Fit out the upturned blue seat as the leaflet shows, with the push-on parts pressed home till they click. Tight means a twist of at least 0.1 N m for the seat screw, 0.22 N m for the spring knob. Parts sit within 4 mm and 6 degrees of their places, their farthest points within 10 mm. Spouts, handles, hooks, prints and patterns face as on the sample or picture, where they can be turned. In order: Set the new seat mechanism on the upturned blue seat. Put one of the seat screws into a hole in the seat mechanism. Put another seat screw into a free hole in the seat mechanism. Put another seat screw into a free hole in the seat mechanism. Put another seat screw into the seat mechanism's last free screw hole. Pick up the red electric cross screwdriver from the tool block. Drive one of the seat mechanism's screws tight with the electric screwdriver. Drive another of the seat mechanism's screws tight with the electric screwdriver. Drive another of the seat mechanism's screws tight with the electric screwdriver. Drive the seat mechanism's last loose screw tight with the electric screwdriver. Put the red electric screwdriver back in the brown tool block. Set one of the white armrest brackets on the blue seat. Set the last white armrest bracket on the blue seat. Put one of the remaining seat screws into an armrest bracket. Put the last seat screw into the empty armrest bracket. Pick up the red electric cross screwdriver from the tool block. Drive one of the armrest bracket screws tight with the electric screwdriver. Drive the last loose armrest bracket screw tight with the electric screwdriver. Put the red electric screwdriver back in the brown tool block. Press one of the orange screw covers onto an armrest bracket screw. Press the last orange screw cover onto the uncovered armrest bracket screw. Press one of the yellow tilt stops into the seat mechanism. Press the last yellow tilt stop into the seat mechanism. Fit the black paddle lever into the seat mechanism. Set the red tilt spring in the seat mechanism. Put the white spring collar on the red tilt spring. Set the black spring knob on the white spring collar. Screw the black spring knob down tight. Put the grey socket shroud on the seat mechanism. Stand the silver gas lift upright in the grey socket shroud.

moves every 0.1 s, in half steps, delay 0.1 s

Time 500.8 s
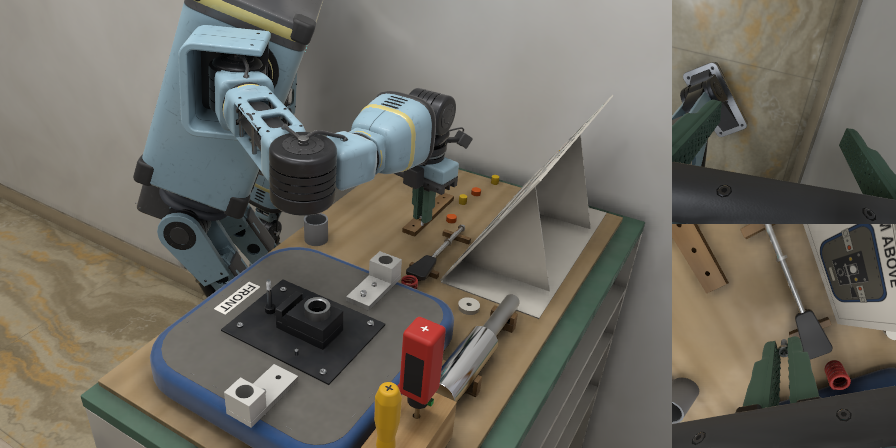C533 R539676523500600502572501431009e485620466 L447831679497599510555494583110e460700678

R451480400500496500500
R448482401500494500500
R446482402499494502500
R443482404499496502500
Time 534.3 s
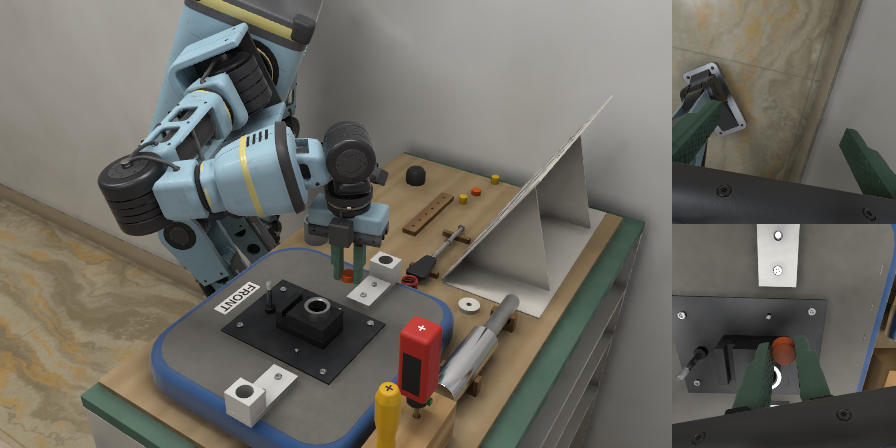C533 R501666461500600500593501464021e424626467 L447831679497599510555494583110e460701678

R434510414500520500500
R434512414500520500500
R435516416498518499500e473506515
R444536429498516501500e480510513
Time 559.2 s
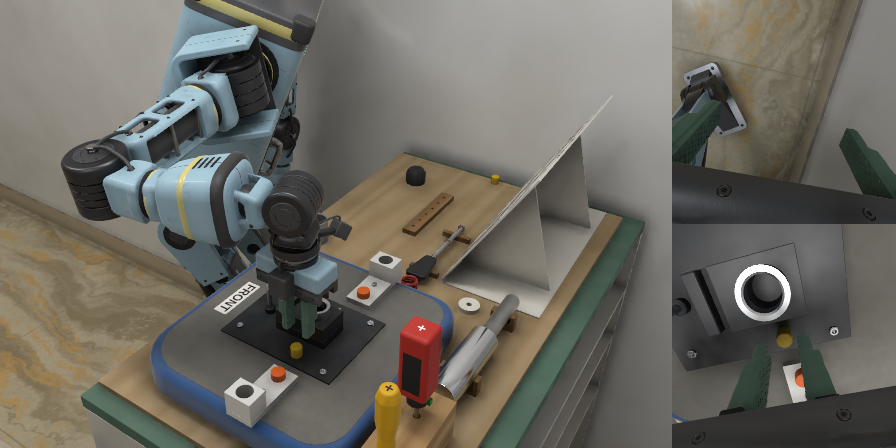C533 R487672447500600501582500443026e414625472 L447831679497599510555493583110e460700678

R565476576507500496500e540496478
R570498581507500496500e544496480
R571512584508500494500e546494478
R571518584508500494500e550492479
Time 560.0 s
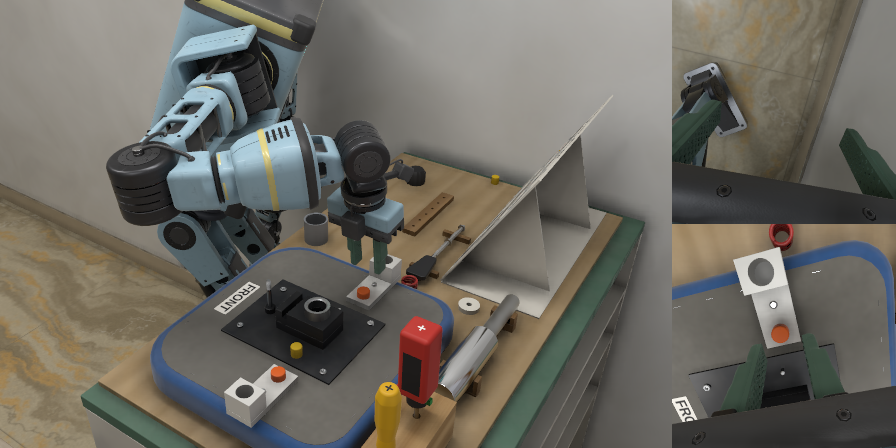C533 R515669481507599511582501443034e435622464 L447831679497599510555494583110e460701678

R566516586509500492500
R564516588508500494500
R563516590508500494500
R563516590508498494500
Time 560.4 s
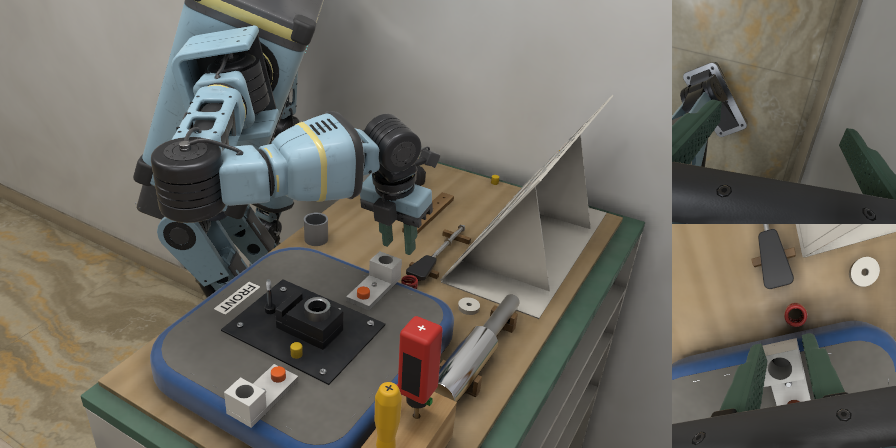C533 R530673502511598517582501443034e456618461 L447831679497599510555494583110e460701679

R561516591509498492500
R561514591509500492500
R558514592508500494500e593488517
R558514592508500494500e593488524
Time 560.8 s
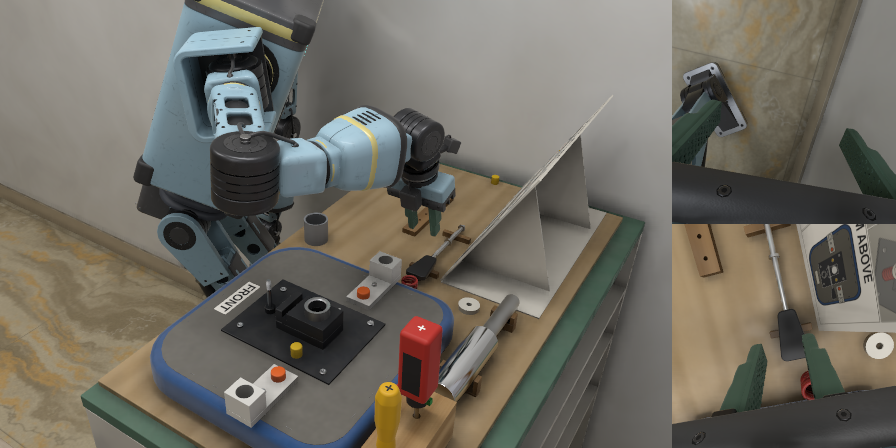C533 R543677522515596523583501444034e476616463 L447831679497599510555494583110e460701678

R558514592508500494500e591494529
R556516594508500494500e590500535
R556514592508500494500e586502540
R556514592508500494500e582506545
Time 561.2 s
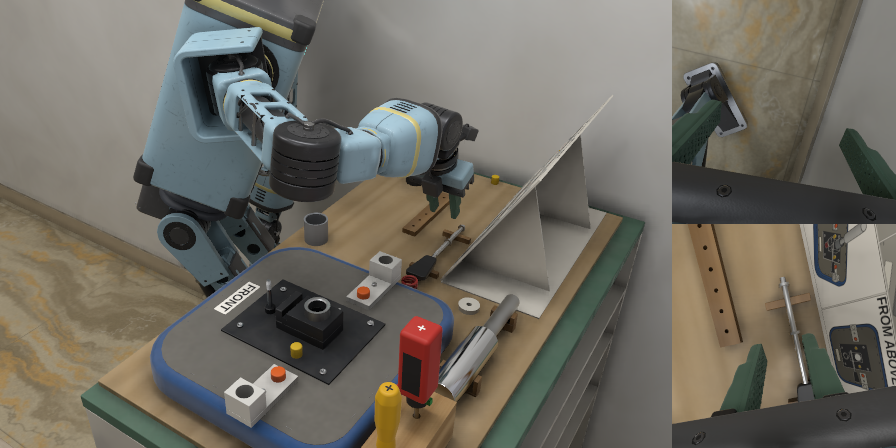C533 R554680540518594528583501444034e491615469 L447831679497599510555494583110e460701679

R556516594508500494500e581508551
R556516594508500494500e577510556
R556516594508500494500e570514558
R556512592509500492500e567516564
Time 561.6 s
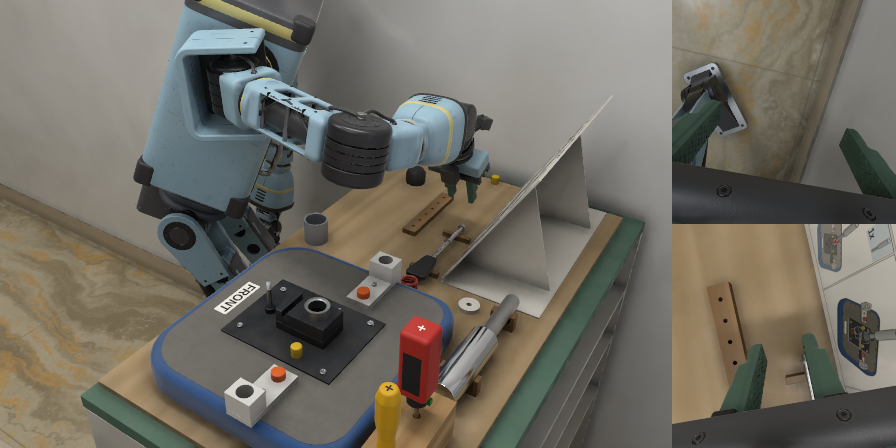C533 R567684562522592534583501444034e513618484 L447831679497599510555494583110e460701678

R554514591508500494500e562518566
R556516592508500494500e558520572
R556514592508500494500e554520577
R556514592508500494500e548520577
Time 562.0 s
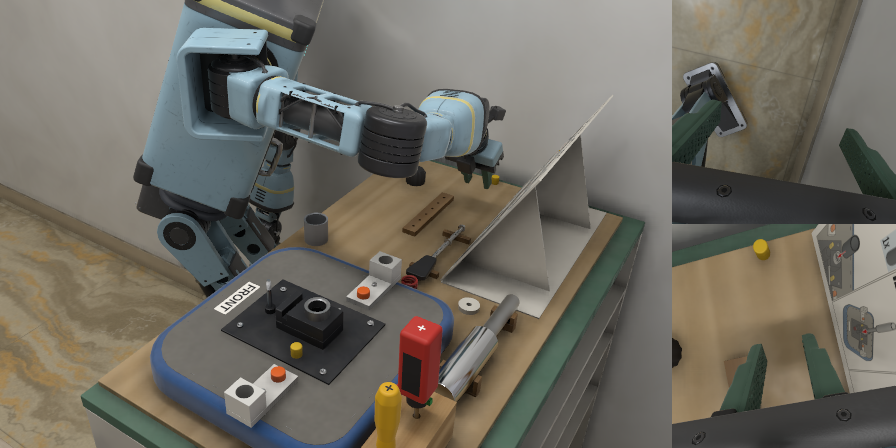C533 R577686580525589538583501444034e523621495 L447831679497599510555494583110e460701678

R553514587506500493500
R549514581506500493500
R538510561506500495500
R525506541
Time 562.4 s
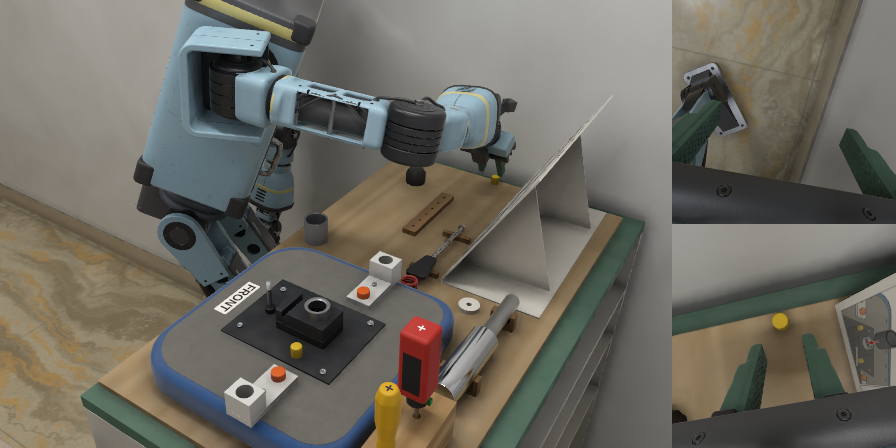C533 R589690599528586543583501444034e532625512 L447831679497599510555494583110e461701679

R513502519
R505502504501500498500
R501500498
hold
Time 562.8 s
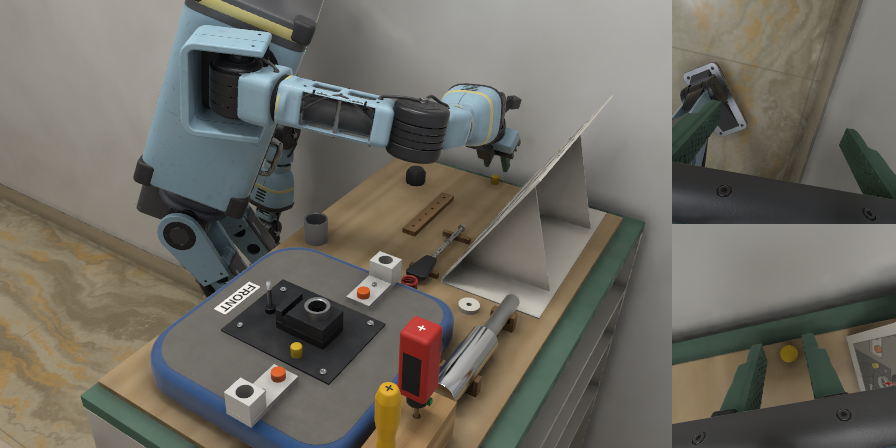C533 R592690605530585544583500444034e534627518 L447831679497599510555494583110e461701679

R500504500
R500518500
R500532500
R501536498
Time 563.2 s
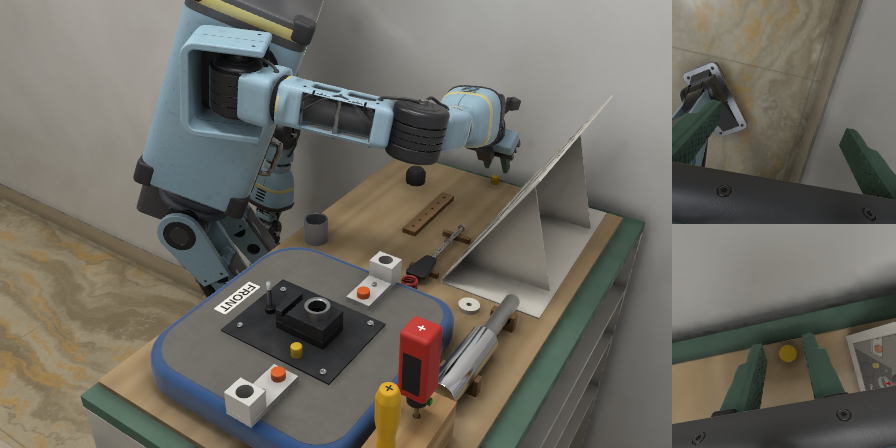C533 R592693605530585544583500444034e534629518 L447831679497599510555494583110e461701679

R501534498
R500522500
R500510500
hold
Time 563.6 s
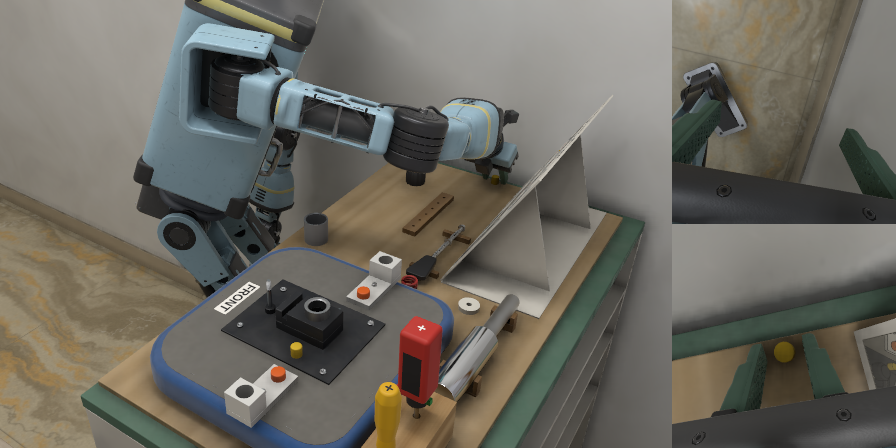C533 R592699605530585544583500444034e534632519 L447831679497599510555494583110e461701679

hold
R500500500500502500466
hold
hold
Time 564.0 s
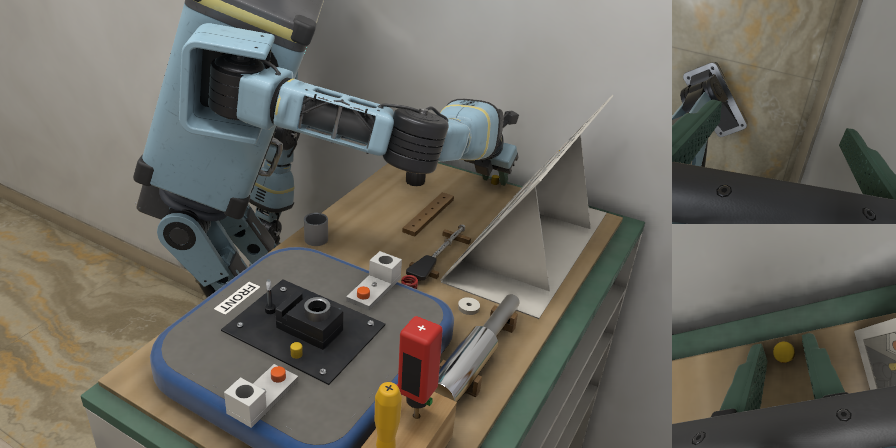C533 R592699605530585544582500443026e534632519 L447831679497599510555494583110e461701679

hold
hold
hold
R493490488
R483480472
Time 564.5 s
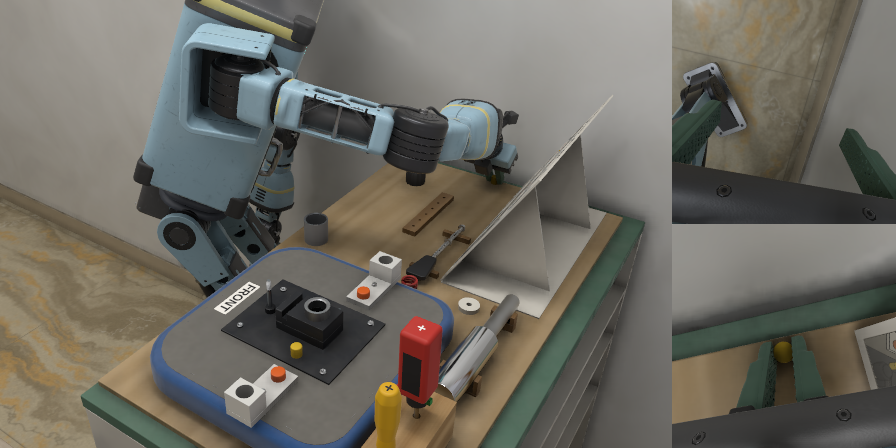C533 R592699605530585544582500443016e534631518 L447831679497599510555494583110e461701679

R470474447e480474442
R458472429
R452470417
R447472413
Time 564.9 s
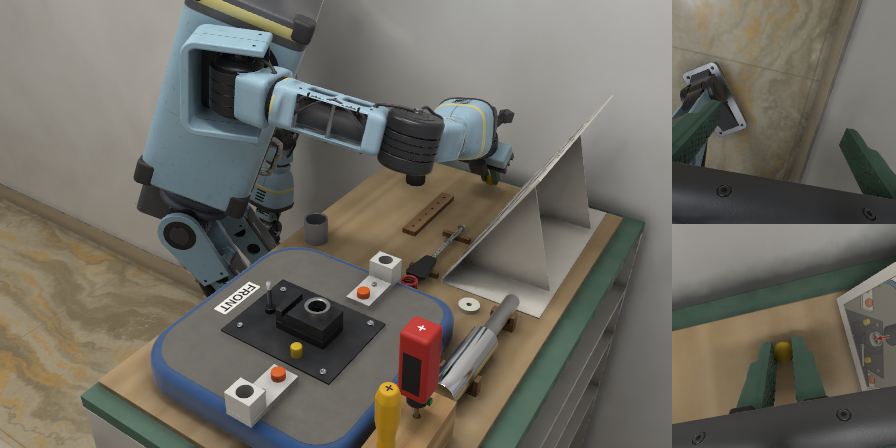C533 R585693592531585544582500443016e527626502 L447831679497599510555493583110e460700678

R447470411
R448470409e435476418
R448470409500498500500e429474423 Le501500502
R447470411
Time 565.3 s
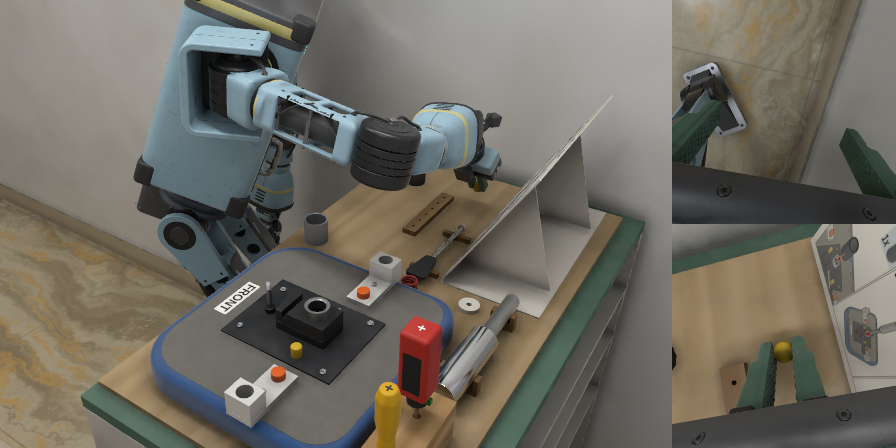C533 R575688575530584544582500443016e517623488 L447831679497599510555493583110e460700678

R447472411
R447470411
R449470412
R449470412
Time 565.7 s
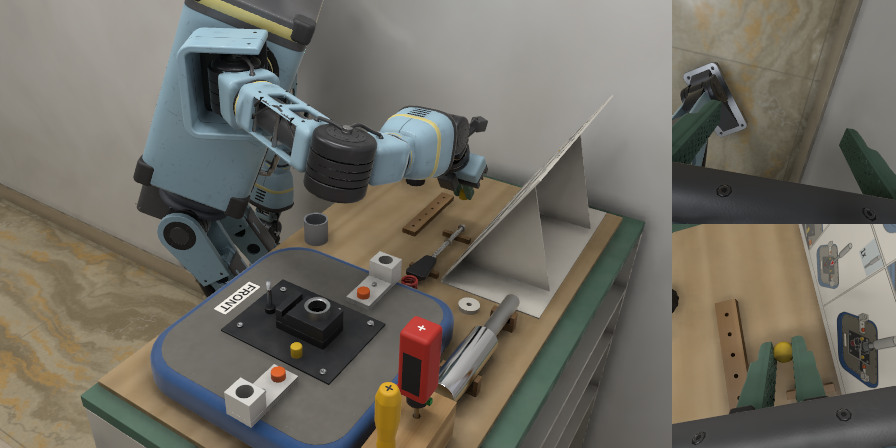C533 R562680554531584544583500444016e493619470 L447831679497599510555494583110e460701678

R447470411
R446470409
R448472409
R447474411
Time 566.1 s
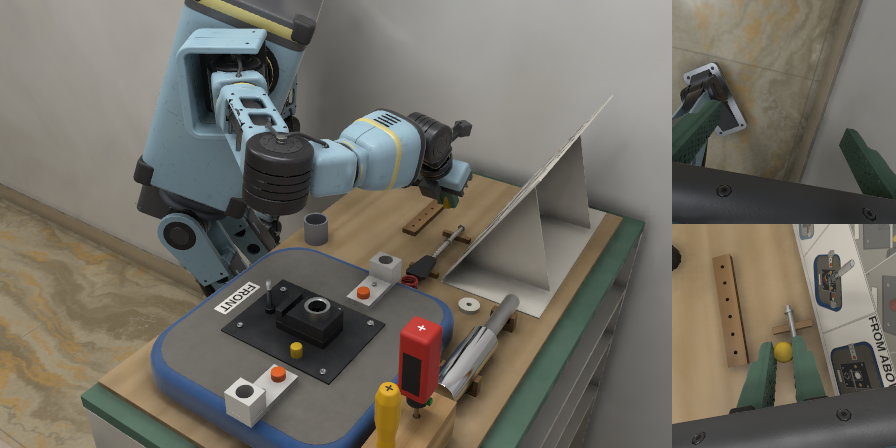C533 R552674537531584545583500444016e476618463 L447831679497599510555494583110e460701678

R447476411
R443480412
R441486411498500501500
R439492411e408510508
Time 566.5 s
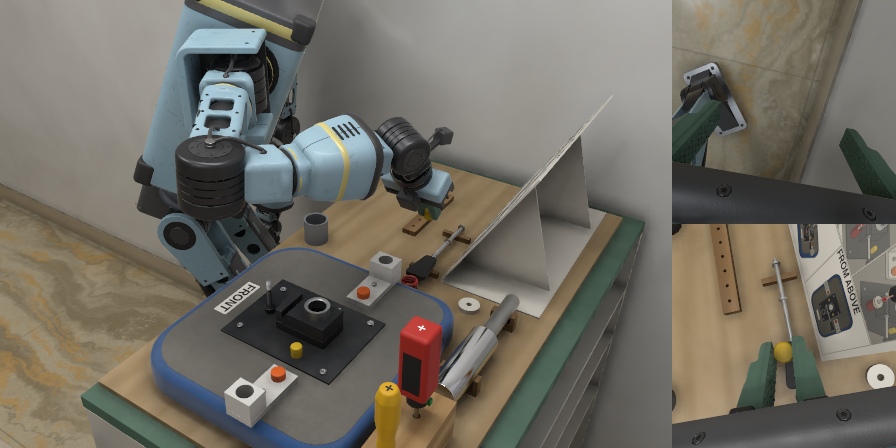C533 R541669517531584545583500444016e454618461 L447831679497599510555494583110e460701678

R436500412e410516515 Le500500500
R435506416e415516519
R433512417e423510521
R433520417e431508523 Le500500500
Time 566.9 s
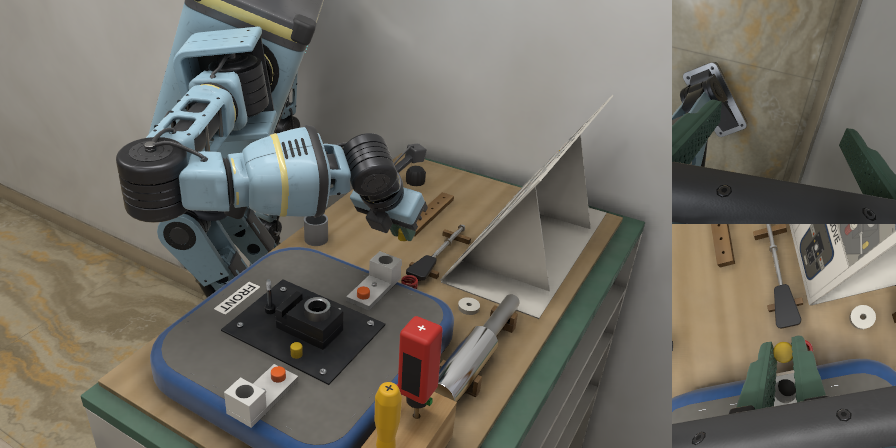C533 R527668498531584544583499444016e434621464 L447831679497599510555494583110e460700678

R432526419e436508525
R430530425e444508525
R433532430e453506524
R438534436e463506520
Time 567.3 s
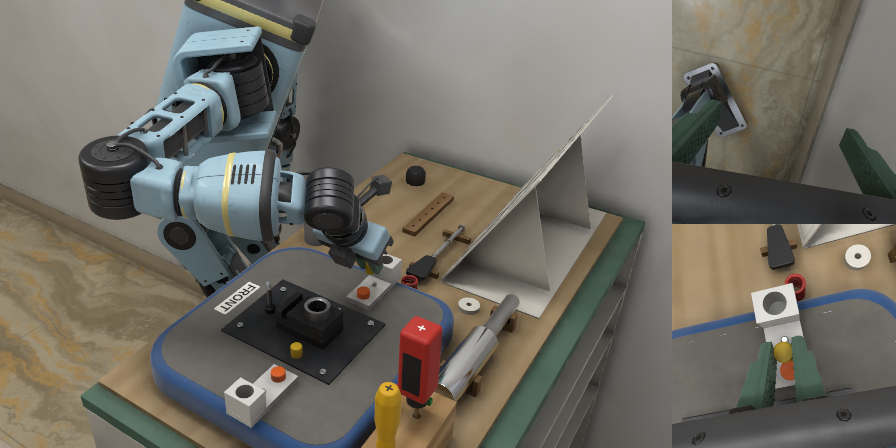C533 R511674479531584544583499444016e417623470 L447831679497599510555494583110e460701679

R452530452e473506515
R468520468
R484510483499500502500
hold
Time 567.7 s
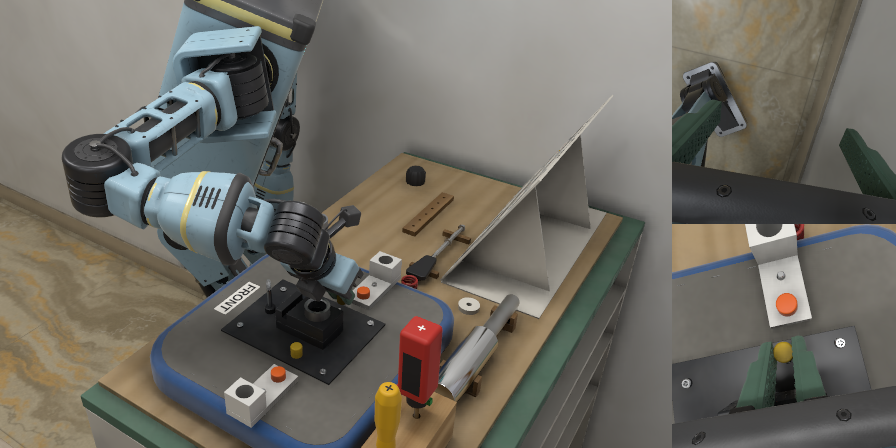C533 R502679470531584544583499444016e413624473 L447831679497599510555493583110e460700678

hold
hold
R500508500
R500516500
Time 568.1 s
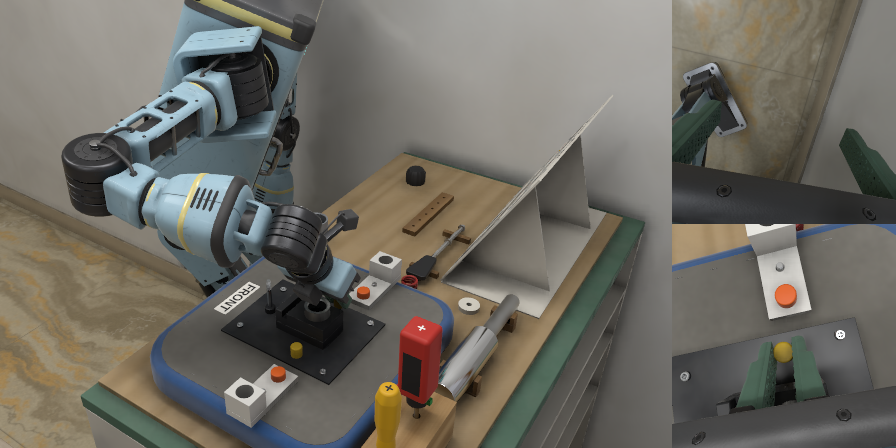C533 R502680470530584544583500444016e413623473 L447831679497599510555494583110e460700678

R500518500
R502518501
R502518501
R500518500
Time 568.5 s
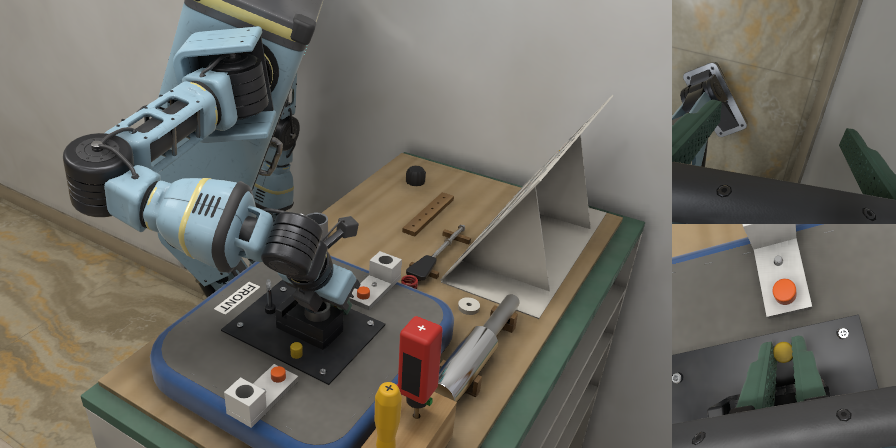C533 R502684470530584544583500444016e414623472 L447831679497599510555494583110e460700678

R500522500
R500528500
R500528500
hold
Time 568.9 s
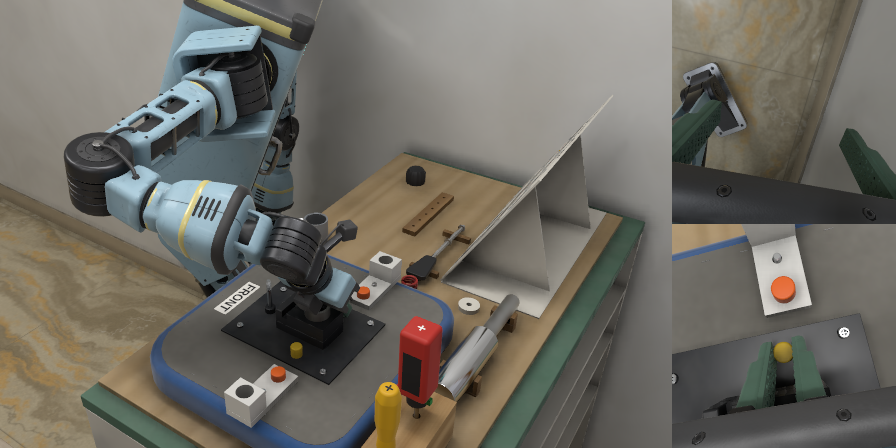C533 R502684470531584544583499444016e414623472 L447831679497599510555494583110e460700678

hold
R500516500
R500506500
R500502500e499506502
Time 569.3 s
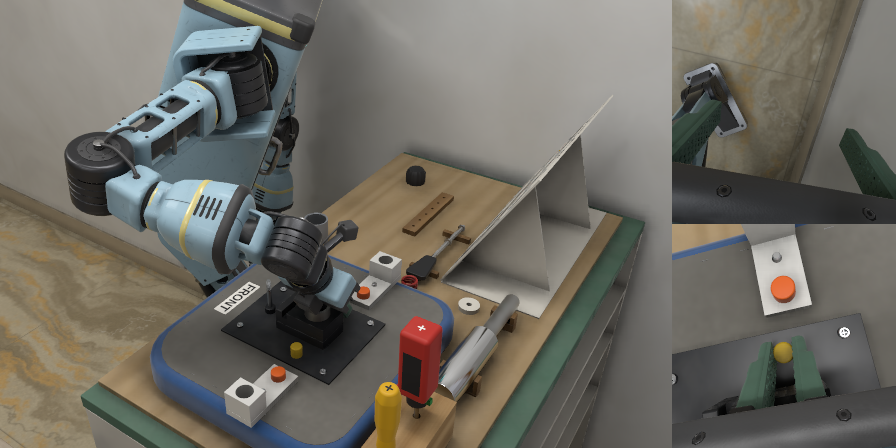C533 R502684470531584544582500443016e414623472 L447832679497599510555494583110e459700678

R500500500500500500510
hold
hold
hold
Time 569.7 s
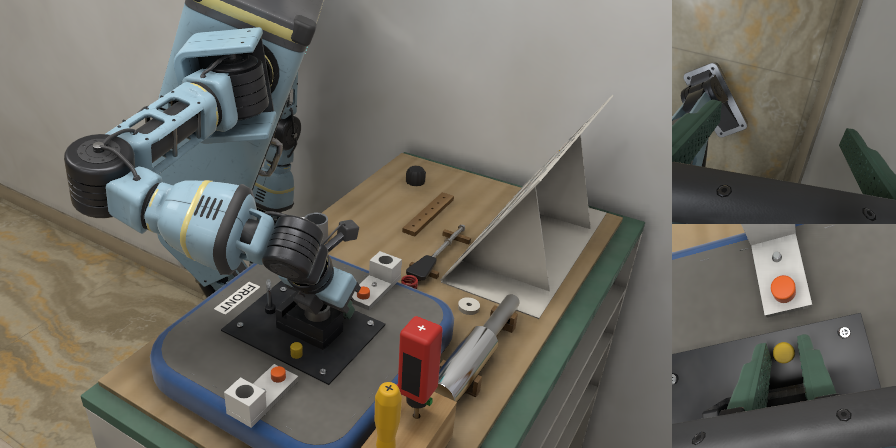C533 R502684470530585544583500443026e414624472 L447831679497599510555494583110e461701679

R500496500
R500480500
R505464506
R523454521495500503500
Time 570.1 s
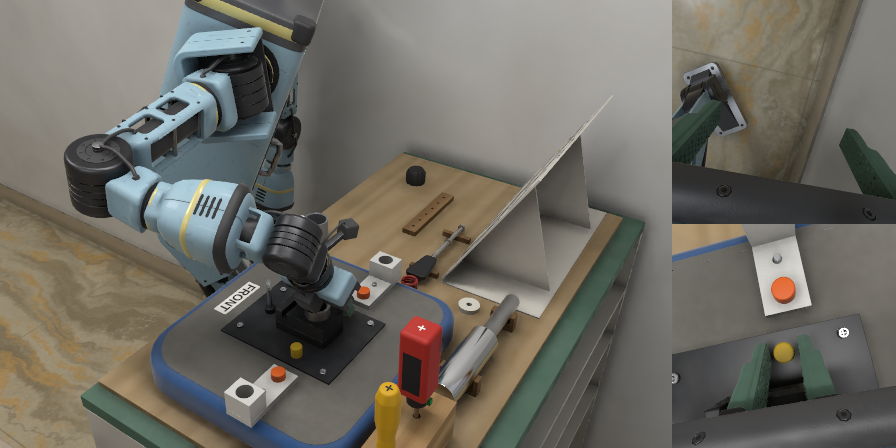C533 R502683470530585544583500444026e414624472 L447831679497599510555494583110e461701679

R542450540492500506497
R558458557489500509500e545490476
R566468566486500511500e561492470
R569476569485500510500e574488468
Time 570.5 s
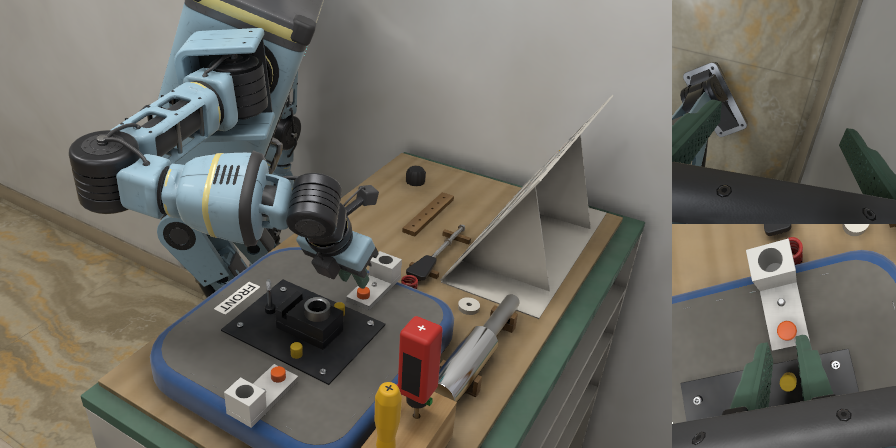C533 R510673477527588539583500444023e419621469 L447831679497599510555494583110e461701679

R569484571485500510500e589488468
R568498574485500510500
R565510576485500510500
R560524578484500512500
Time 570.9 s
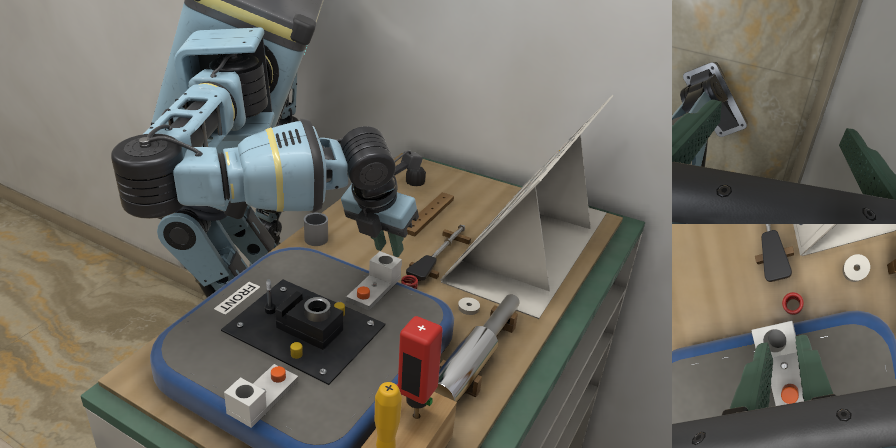C533 R524669493519594528583500444023e438618463 L447831679497599510555494583110e460700678

R558534578484500512500
R554542577485502510500
R553544574487502509500
R551546574487500509500
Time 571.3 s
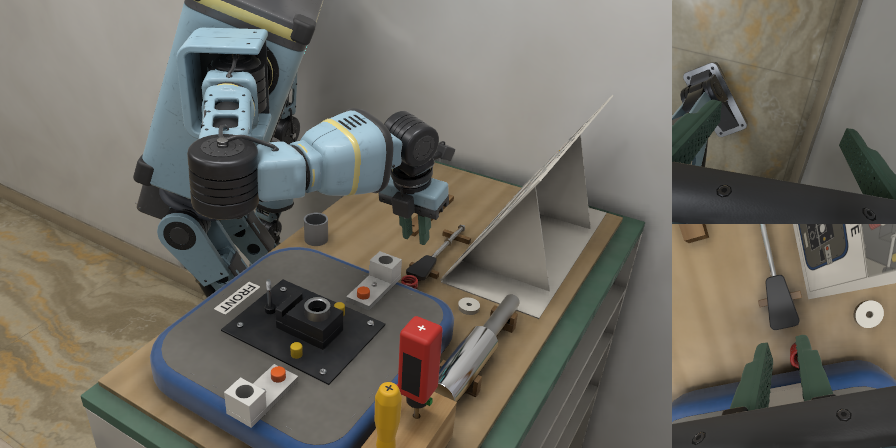C533 R536676510511598516583500444023e464618461 L447831679497599510555494583110e460700678

R551546576485500510500e627506536
R549542573485500510500
R545538566487500509500
R533532550491500508500
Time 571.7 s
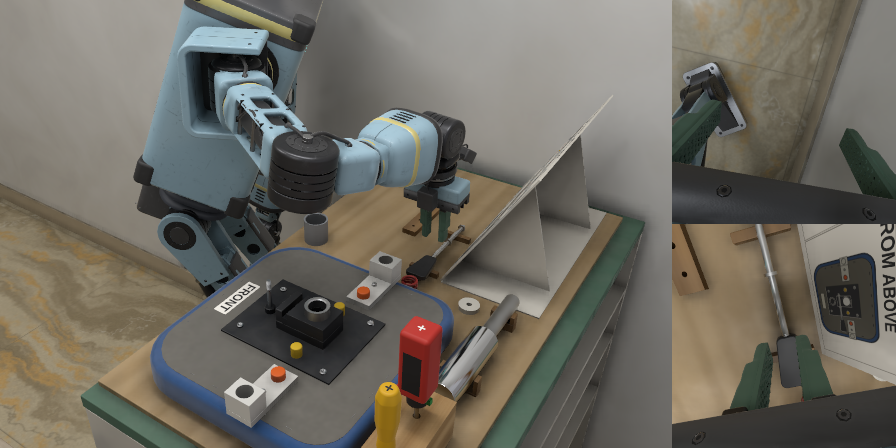C533 R548687527502600504583500444023e496621472 L447831679497599510555494583110e460700678

R522520532494500505500
R510510515
hold
hold
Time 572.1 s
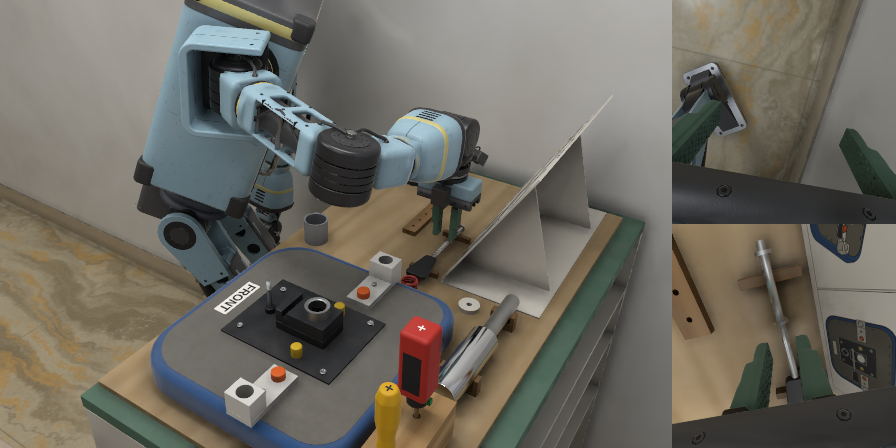C533 R552691533499600500583501444023e503622476 L447831679497599510555494583110e460700678

hold
R501516502
R501532502
R501540502500498500500
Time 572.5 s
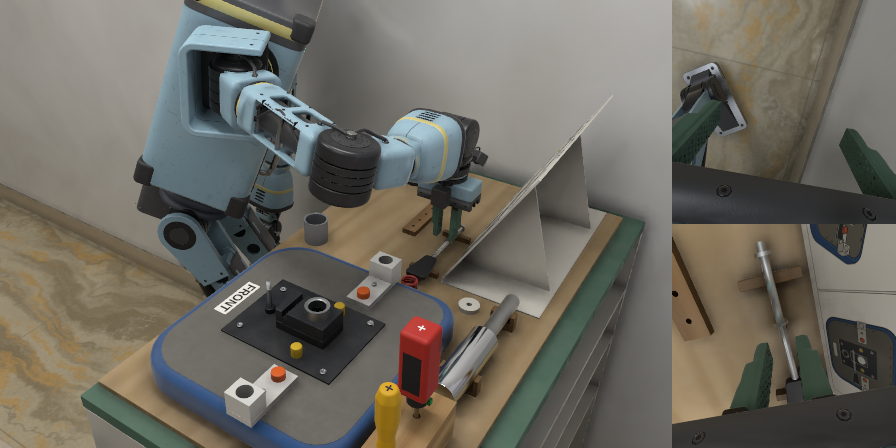C533 R552692534499600500583501444023e503623476 L447831679497599510555494583110e460700678

R502536501
R500524500
hold
R500502500
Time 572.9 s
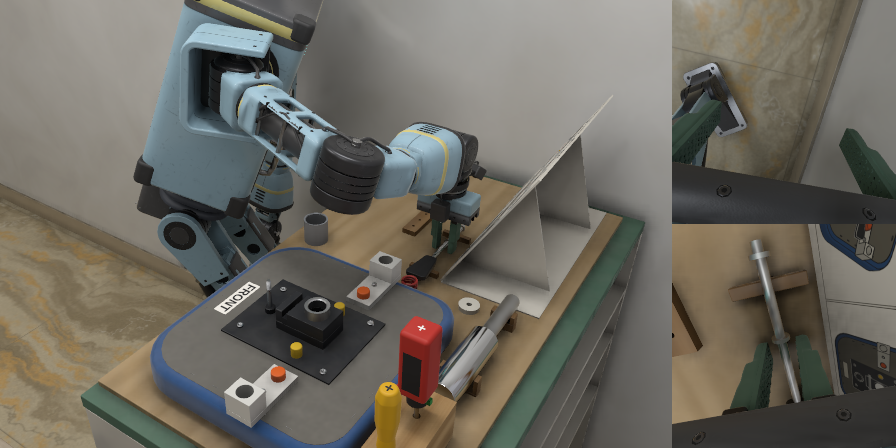C533 R553700534499600500583501444023e504626477 L447831679497599510555494583110e460700678

R500500500500500500477
hold
hold
hold
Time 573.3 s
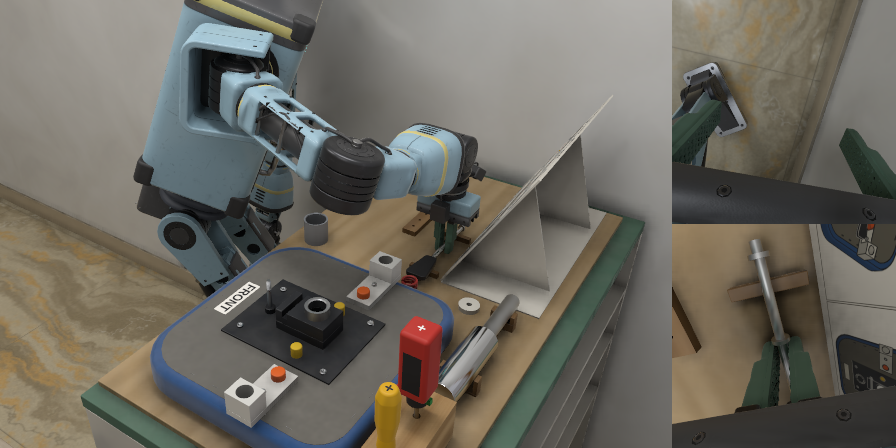C533 R553700534499600500583501444007e504626477 L447831679497599510555494583110e460700678

hold
hold
R500482500
R499458498e497476495
R495432490
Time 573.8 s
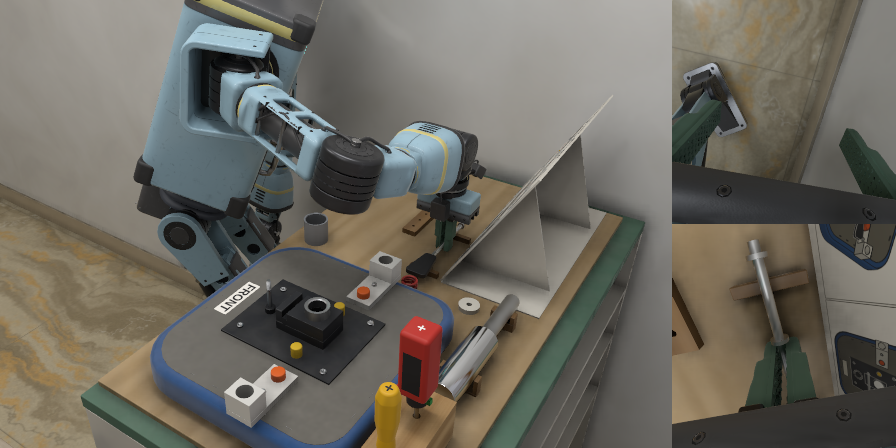C533 R553697534499600500583501444007e504626477 L447831679497599510555494583110e460700678

R487416481
R475412465
R463422449
R453440432
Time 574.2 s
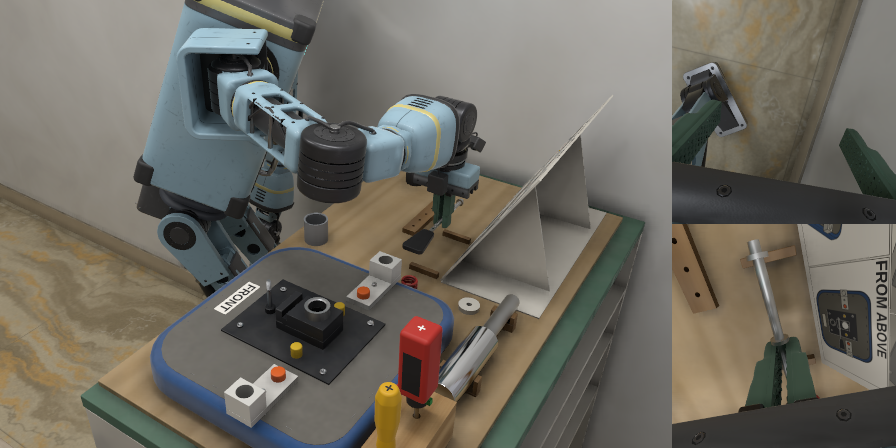C533 R549680528500600500583500444007e498618472 L447831679497599510555494583110e460701679

R446458421
R442474416
R440482413498500501500
R438484413
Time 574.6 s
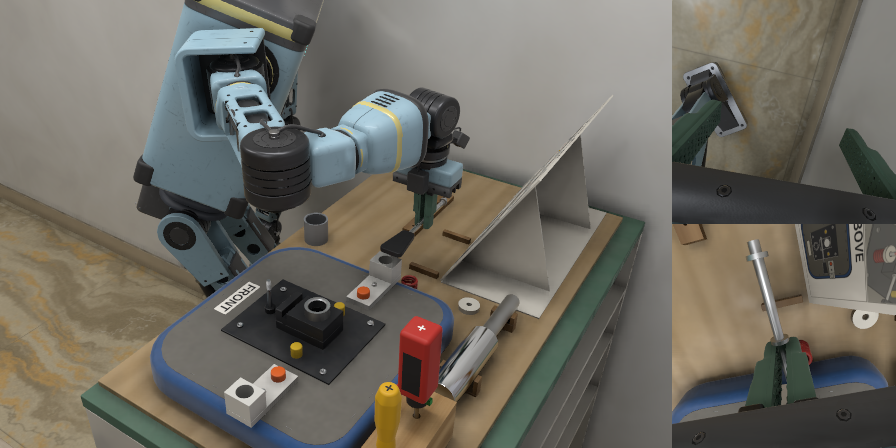C533 R537671511500600501583501444007e479616464 L447831679497599510555494583110e460701679

R438484415
R435486418
R430490419
R427492422e400510506
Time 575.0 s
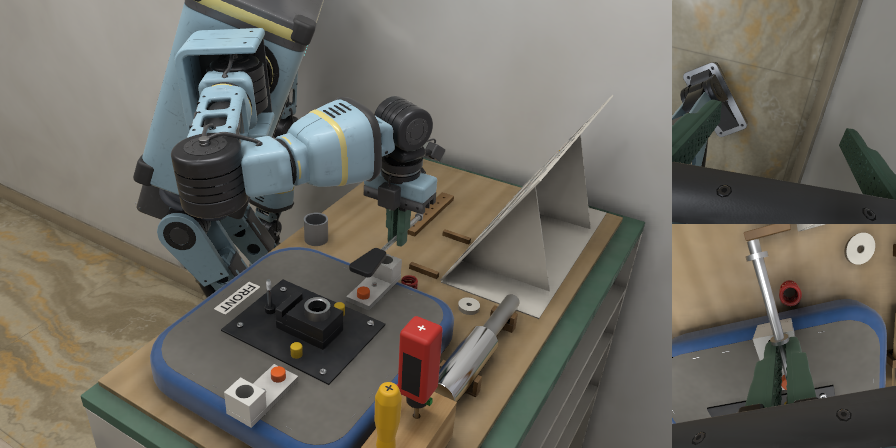C533 R524668493500600500583500445007e456617461 L447831679497599510555494583110e460701679

R425492423e404516513
R422496427499502502500
R419498430
R416500433
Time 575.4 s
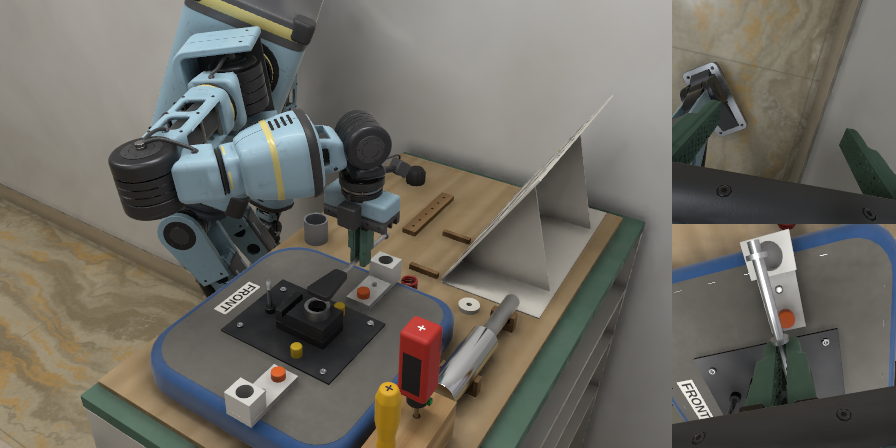C533 R507667476499600501583501444007e434620464 L447831679497599510555494583110e460701678

R414500437e416514536
R414502437e426514538
R416504439499500502500e430510540
R421514443e443508537
